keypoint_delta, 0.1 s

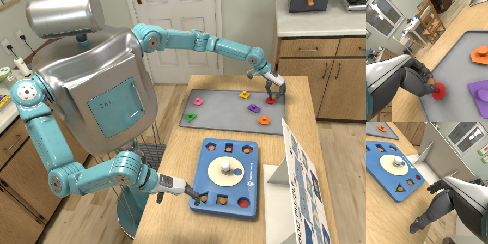R -118 721 416, 0 100 0, 100 0 -5, 96, tips 15 -12 123, 21 106 124, 4 106 125. L 337 831 1007, 2 100 0, -91 2 42, 15, tips 15 -30 124, 24 -60 125, 6 -59 125. Base. Camera 883, -10 68 72, 99 14 0

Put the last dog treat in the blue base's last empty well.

R500500500t500500500 L468492456511499492485500503t501488497i499507498m500505498 B500500500
